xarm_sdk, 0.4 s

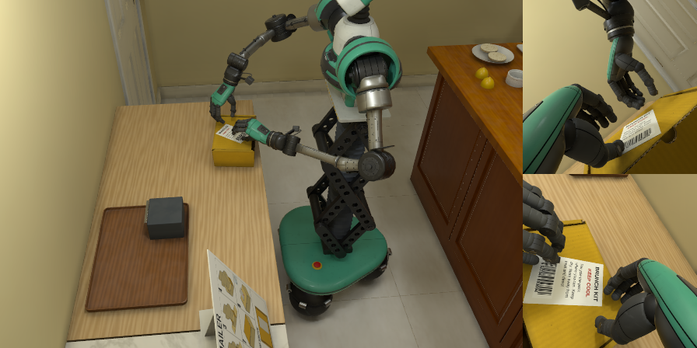R 461 -45 990, -16 -4 -99, 85 50 -16, 32, tips 15 23 124, 21 71 125, 4 70 125, -13 71 122, -27 73 110. L 412 60 987, 65 -44 -62, -51 35 -79, 26, tips 15 -27 124, 21 -67 125, 4 -67 125, -12 -68 122, -27 -70 109. Base. Camera 470 1578 2126, -7 -75 -66, -100 8 0
right.set_servo_cartesian([461.1, -45.3, 990.2, -170.6, -2.6, 119.9])
right.set_gripper_position(283)
right.move_thumb(15.0, 23.5, 124.1)
right.move_index(20.9, 70.6, 125.0)
right.move_middle(3.8, 70.3, 125.2)
right.move_ring(-12.6, 70.9, 121.7)
right.move_little(-27.2, 73.2, 109.5)
left.set_servo_cartesian([411.5, 59.8, 987.2, -128.2, 0.3, -124.6])
left.set_gripper_position(229)
left.move_thumb(15.2, -26.5, 124.5)
left.move_index(21.0, -67.3, 125.3)
left.move_middle(4.2, -67.4, 125.1)
left.move_ring(-12.5, -67.7, 121.7)
left.move_little(-27.3, -69.9, 109.4)
base.move(0.0, 0.0, 0.0)

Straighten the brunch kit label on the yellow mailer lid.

right.set_servo_cartesian([481.0, -34.4, 991.5, -166.7, -1.7, 103.0])
right.set_gripper_position(383)
right.move_thumb(15.0, 17.2, 124.1)
right.move_index(21.0, 76.1, 125.0)
right.move_middle(3.7, 75.8, 125.2)
right.move_ring(-12.6, 76.6, 121.8)
right.move_little(-27.2, 78.6, 109.5)
left.set_servo_cartesian([411.4, 59.7, 987.1, -128.2, 0.3, -124.6])
left.set_gripper_position(231)
left.move_thumb(15.1, -26.2, 124.5)
left.move_index(21.0, -67.7, 125.5)
left.move_middle(4.2, -66.7, 124.8)
left.move_ring(-12.5, -68.5, 121.8)
left.move_little(-27.4, -70.4, 109.4)
